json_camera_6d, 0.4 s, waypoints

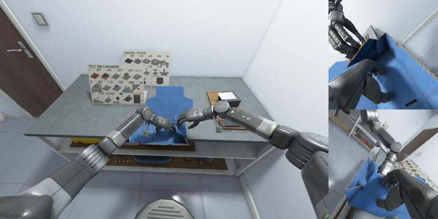R 120 95 705, -30 58 76, -95 -29 -16, 43, tips 15 18 124, 21 76 125, 4 75 125, -12 76 121, -28 78 109. L 3 143 786, 1 56 83, -100 0 2, 64, tips 14 -8 124, 19 -86 125, 4 -87 125, -12 -89 121, -27 -89 109. Base. Head 4 45. Camera 1440, 0 -70 -72
{"right": {"position": [0.120, 0.095, 0.705], "rotation": [-0.128, 0.766, -0.629, -0.945, -0.286, -0.156], "gripper": 0.043, "thumb": [0.015, 0.018, 0.124], "index": [0.021, 0.076, 0.125], "middle": [0.004, 0.075, 0.125], "ring": [-0.012, 0.076, 0.121], "little": [-0.028, 0.078, 0.109]}, "left": {"position": [0.003, 0.143, 0.786], "rotation": [-0.013, 0.829, -0.558, -1.000, -0.003, 0.020], "gripper": 0.064, "thumb": [0.014, -0.008, 0.124], "index": [0.019, -0.086, 0.125], "middle": [0.004, -0.087, 0.125], "ring": [-0.012, -0.089, 0.121], "little": [-0.027, -0.089, 0.109]}, "base": [0.000, 0.000, 0.000], "head": [0.064, 0.787]}

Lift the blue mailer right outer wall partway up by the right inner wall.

{"right": {"position": [0.165, 0.095, 0.702], "rotation": [-0.132, 0.761, -0.635, -0.928, -0.319, -0.191], "gripper": 0.082, "thumb": [0.015, 0.002, 0.124], "index": [0.021, 0.104, 0.123], "middle": [0.004, 0.092, 0.125], "ring": [-0.012, 0.093, 0.122], "little": [-0.028, 0.093, 0.108]}, "left": {"position": [0.000, 0.151, 0.791], "rotation": [-0.018, 0.826, -0.564, -1.000, -0.014, 0.012], "gripper": 0.065, "thumb": [0.015, -0.007, 0.124], "index": [0.021, -0.087, 0.125], "middle": [0.004, -0.087, 0.125], "ring": [-0.012, -0.089, 0.121], "little": [-0.028, -0.090, 0.109]}, "base": [0.000, 0.000, 0.000], "head": [0.063, 0.787]}
